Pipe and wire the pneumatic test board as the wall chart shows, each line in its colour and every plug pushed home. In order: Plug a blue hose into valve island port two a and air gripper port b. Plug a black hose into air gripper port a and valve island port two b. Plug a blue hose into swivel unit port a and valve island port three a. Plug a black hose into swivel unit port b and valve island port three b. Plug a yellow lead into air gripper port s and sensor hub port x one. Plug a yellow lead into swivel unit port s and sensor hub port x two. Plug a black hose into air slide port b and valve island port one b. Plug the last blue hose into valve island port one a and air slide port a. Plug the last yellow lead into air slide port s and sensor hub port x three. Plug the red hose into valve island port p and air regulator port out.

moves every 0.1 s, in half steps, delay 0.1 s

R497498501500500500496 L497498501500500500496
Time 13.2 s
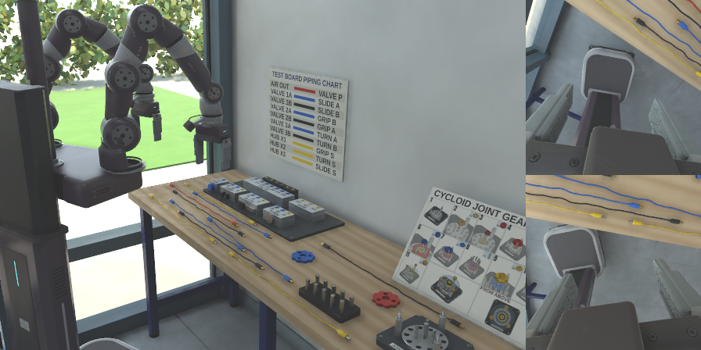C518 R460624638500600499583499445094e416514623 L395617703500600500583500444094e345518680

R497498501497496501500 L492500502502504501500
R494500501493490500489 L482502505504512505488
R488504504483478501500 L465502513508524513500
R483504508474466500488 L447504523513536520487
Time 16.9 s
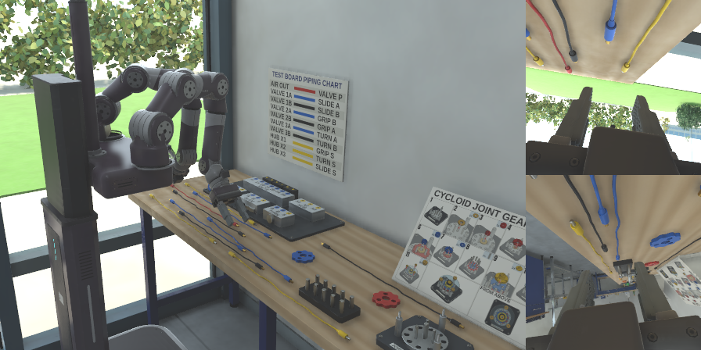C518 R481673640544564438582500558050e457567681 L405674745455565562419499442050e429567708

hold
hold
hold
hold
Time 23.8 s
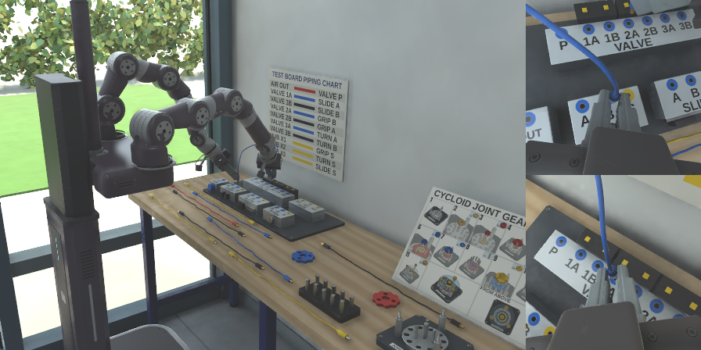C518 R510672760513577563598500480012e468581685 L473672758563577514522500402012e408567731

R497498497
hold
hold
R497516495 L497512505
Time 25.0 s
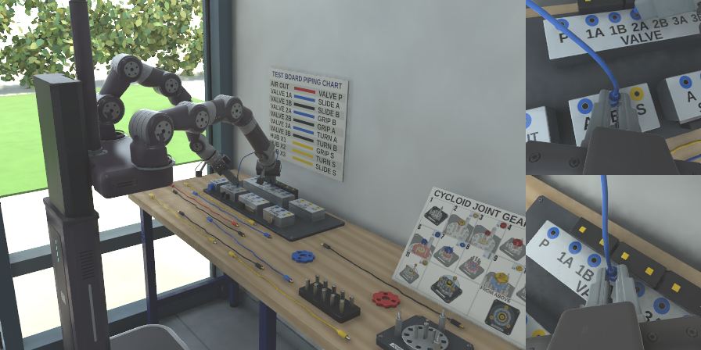C518 R510680759513577563598499480012e468587685 L473678759564576514522500402012e410574733

hold
R497514493 L494514499
R498522491 L492522498
R498528491 L492526498
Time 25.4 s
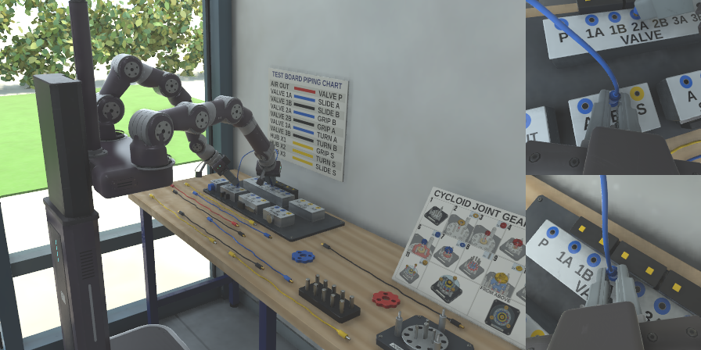C518 R510680759513576564598499480012e468588685 L473679759565575514521500402012e410574733

R496530491 L493530496
R498528491
R497520493 L495520497
R497512493 L497512497
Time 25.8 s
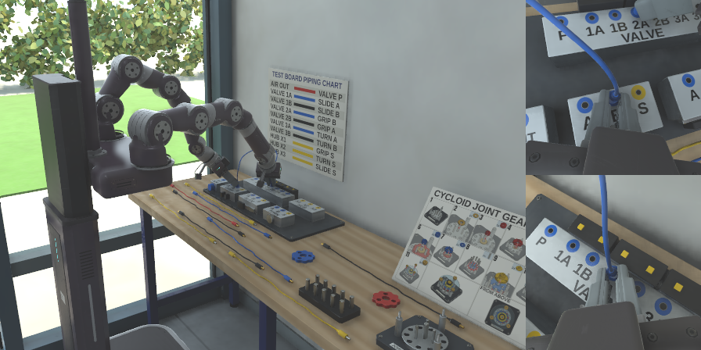C518 R510681759513576564598499480012e469590685 L473680759565574514521500402012e410576734

R497504495 L498502498
R497500495 L498500498
hold
hold
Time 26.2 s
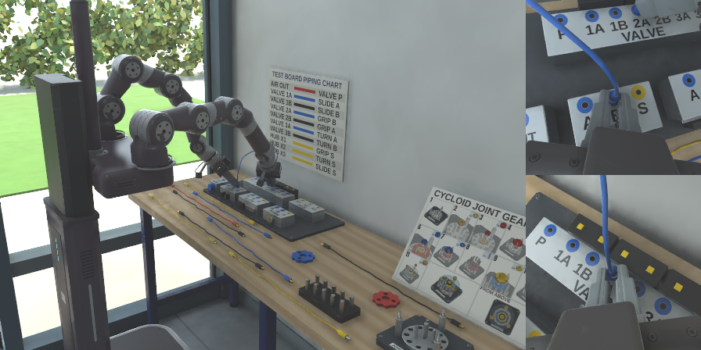C518 R510681759513577563598500480012e468589685 L473680759563576514521500402012e410575733

hold
hold
hold
R497500495500500500510 L498500498500500500510
R497500495500500500507 L498500498500500500507
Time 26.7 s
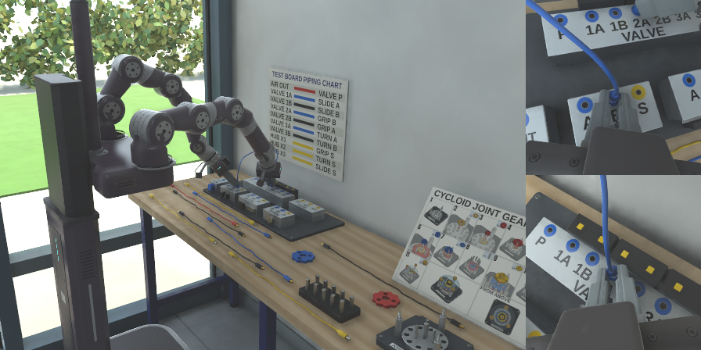C518 R510681759513577563598500480012e468589685 L473680759563576514521500402012e410575733

hold
R498498498 L498498500
R497490493 L494490499
R497478487 L489478495
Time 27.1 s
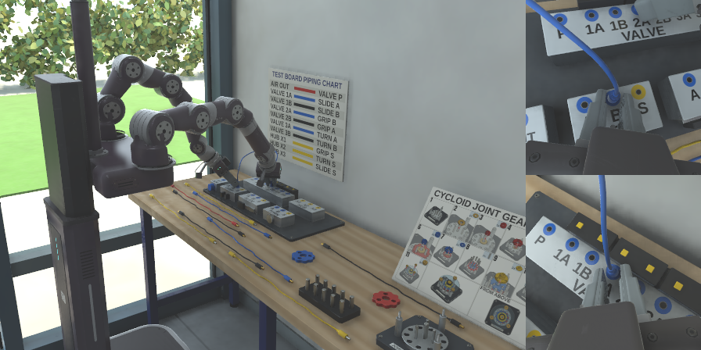C518 R510682759513577563598500480019e468589685 L473680759563576514521500402019e410575733

R493460474 L477462493502502502500
R489442455498500500500 L461448490504508509500
R480440432496500501500 L448450487508516518500
R469452417490498500500 L437464486514522530500
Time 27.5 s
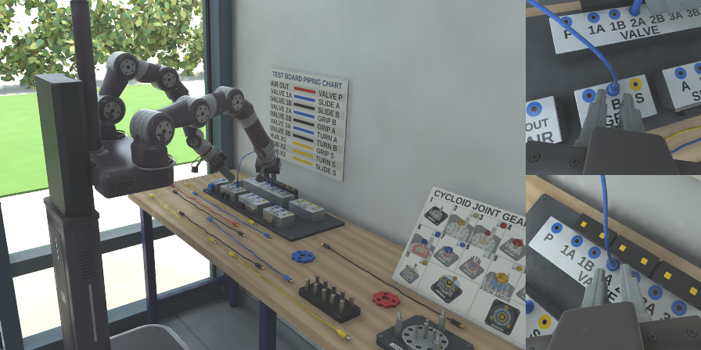C518 R509674754514577562598499480019e469577683 L468673758561578514519502402019e406566732

R456464413482496500500 L434482494519528537507
R439474415473494500500 L438496503522530540500
R426482418470492498500 L441506510524526542511
R420482417468490495500 L440510513523524544500
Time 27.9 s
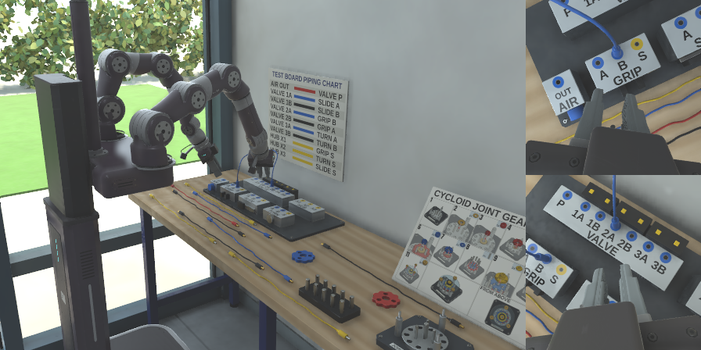C518 R500665736513584553598496482019e466558678 L454668757543589515498517402026e403555730

R420482415466488495503 L435510515523524546509
R427488414465486492500 L435508518523522546500
R446494421466486488511 L439508517523520546506
R469504428466488486500 L448508515520518541500
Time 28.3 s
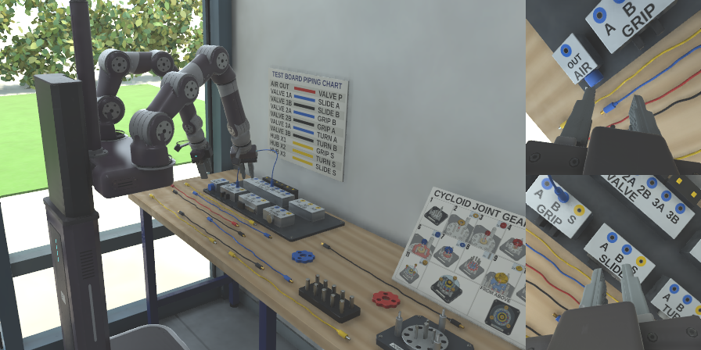C518 R484660719514593533599488493022e456544675 L441670761516595525473529408043e404554728

R482510433464488486511 L452506514517518536500
R489512430460486485500e490500510 L450508516516520538500e526514502
R494512423453484482507 L443510518517522545500e533524501
R499514420449484483500 L438510519518522549500
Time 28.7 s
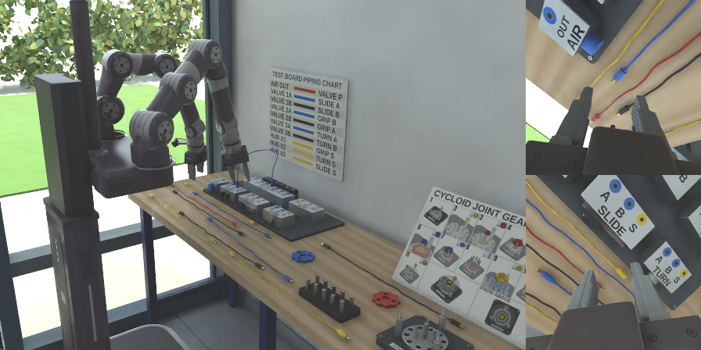C518 R480661705523597510597477507042e451541677 L430672764492593537451529418049e409556728

R500516424448482485500 L439510517518524549500
R499522428449482489500 L441510518516524549500
R499530430449482491500 L443508518516524549500
R499534430448482495500 L451506516513522542500
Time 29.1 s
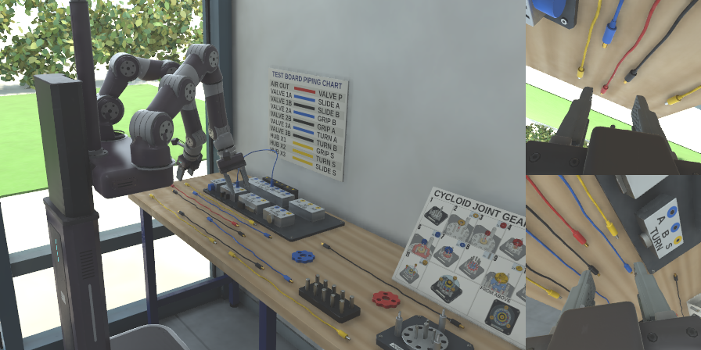C518 R480665688534592479592473530049e449546682 L417675769468580551430516431049e414564728

R500536433447482497500 L459504511511518535500
R500534434447482499500 L472502506509512524500
R499532438449484501500 L487500503506506511500
R499526449459488501500 L494500499501502504500
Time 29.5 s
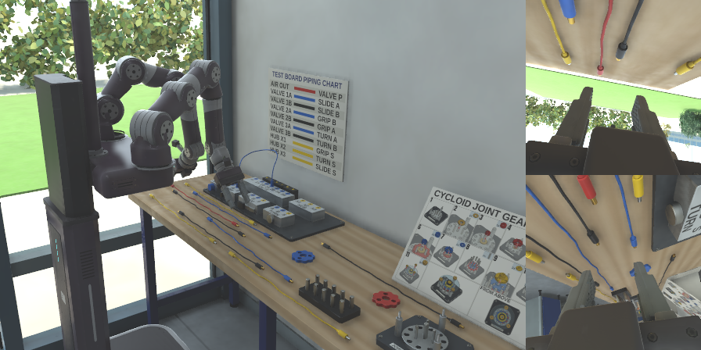C518 R480673674541577450586487550049e449560690 L408676772457566562419501442049e417572727

R499518465473490500500
R500510482486494499500
hold
hold
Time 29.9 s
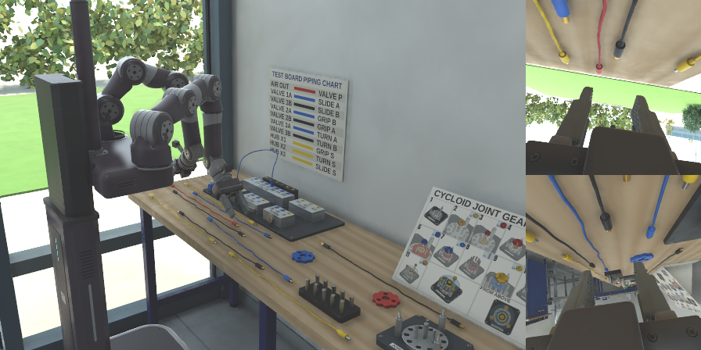C518 R480677666544564437582500558049e450572694 L408676772456565562418500442049e418572727

hold
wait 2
L498496498
R500500500
hold
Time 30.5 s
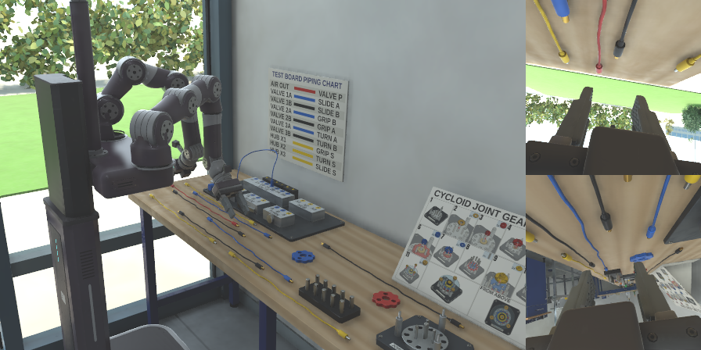C518 R480677666544564437582500558049e450571694 L407676772456565562418500442049e418572727

hold
R500506498500500500467 L500508500500500500467
R500516498 L500518500
R500526498 L498524502
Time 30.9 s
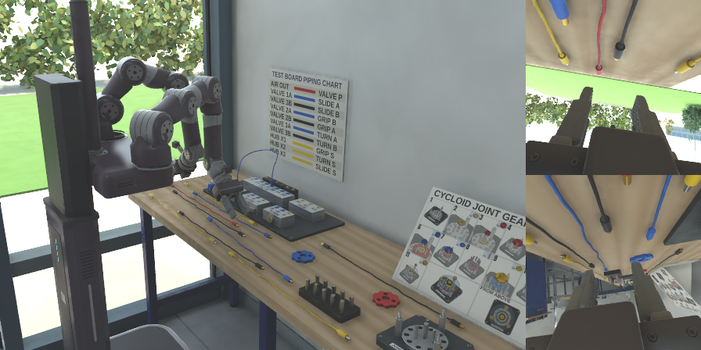C518 R481679666544564437582500558028e450572694 L407677772456565562418500442034e418573727

R500532498 L500530502
R500532498502498500500 L500532502502500500500
R500530498 L500530500
R498526498 L500526500
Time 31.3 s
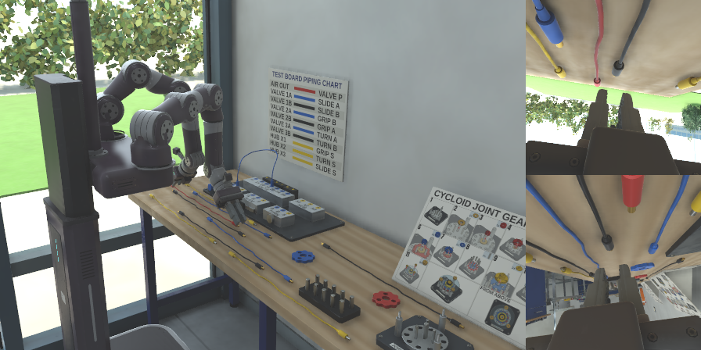C518 R481686666544564438581500558016e451579695 L408684773455564563419500442016e419580728

R500522498 L500522500
R500524498 L498524500
R500528500 L498528500
R498528500 L500526498
